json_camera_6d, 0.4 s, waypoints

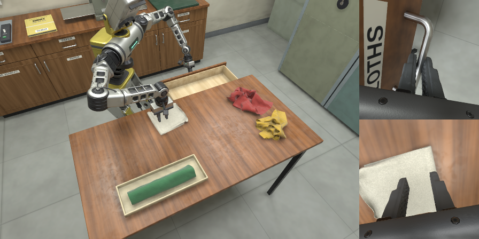R -92 -8 1232, -1 65 76, -87 37 -33, 32. L 93 -348 1805, 20 90 40, -39 -30 87, 10. Base. Camera 1845, 1 -65 -76
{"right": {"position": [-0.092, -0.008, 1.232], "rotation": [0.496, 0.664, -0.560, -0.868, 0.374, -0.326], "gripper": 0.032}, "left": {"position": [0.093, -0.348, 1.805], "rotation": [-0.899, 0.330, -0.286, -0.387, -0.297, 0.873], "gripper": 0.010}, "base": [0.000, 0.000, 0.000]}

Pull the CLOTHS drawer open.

{"right": {"position": [-0.092, -0.008, 1.232], "rotation": [0.496, 0.663, -0.560, -0.868, 0.375, -0.325], "gripper": 0.032}, "left": {"position": [0.083, -0.367, 1.821], "rotation": [-0.903, 0.325, -0.282, -0.381, -0.299, 0.875], "gripper": 0.000}, "base": [0.000, 0.000, 0.000]}
